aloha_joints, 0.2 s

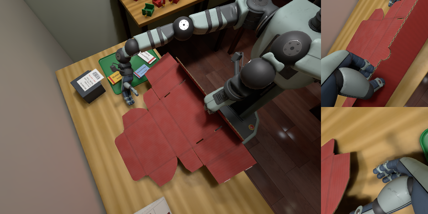R joints 87 30 63 20 37 -66 9, 659 -287 64, 4 98 -20, 50 -19 -84, 75, tips 13 -5 105, 17 83 105, 4 83 105, -10 84 102. L joints 134 10 75 90 70 -28 -21, 457 -12 243, -33 3 -94, -90 29 33, 0, tips 15 -39 102, 17 -49 105, 5 -46 104, -10 -45 103. Torso joints 679. Base. Camera 731 77 759, -20 -33 -92, -82 57 -3
[2.336, 0.172, 1.303, 1.572, 1.220, -0.493, -0.368, 0.00, 0.015, -0.039, 0.102, 0.017, -0.049, 0.105, 0.005, -0.046, 0.104, -0.010, -0.045, 0.103, 1.513, 0.527, 1.106, 0.349, 0.640, -1.158, 0.154, 0.94, 0.013, -0.005, 0.105, 0.017, 0.083, 0.105, 0.004, 0.083, 0.105, -0.010, 0.084, 0.102, 0.679, 0.000, 0.000, 0.000]

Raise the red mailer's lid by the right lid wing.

[2.337, 0.173, 1.303, 1.572, 1.221, -0.495, -0.368, 0.00, 0.017, -0.064, 0.085, 0.016, -0.026, 0.093, 0.004, -0.038, 0.099, -0.010, -0.045, 0.102, 1.523, 0.540, 1.195, 0.421, 0.741, -1.061, 0.083, 0.93, 0.013, -0.005, 0.105, 0.017, 0.084, 0.105, 0.004, 0.083, 0.105, -0.011, 0.084, 0.102, 0.679, 0.000, 0.000, 0.000]
